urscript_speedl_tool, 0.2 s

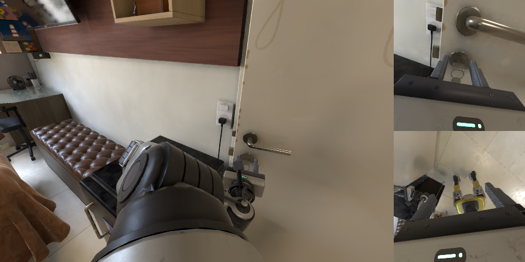R 293 40 -20, 0 100 0, 17 0 -99, 110. L 169 356 445, 34 0 94, 94 0 -34, 48. Camera 1342, 0 47 88, 100 0 0

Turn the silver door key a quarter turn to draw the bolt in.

speedl(in_tool([0.000, 0.000, 0.000, 0.00, 0.00, 0.00]), a=5) # right
rq_move(0) # right
speedl(in_tool([0.000, -0.002, 0.000, 0.00, 0.00, 0.00]), a=5) # left
rq_move(144) # left
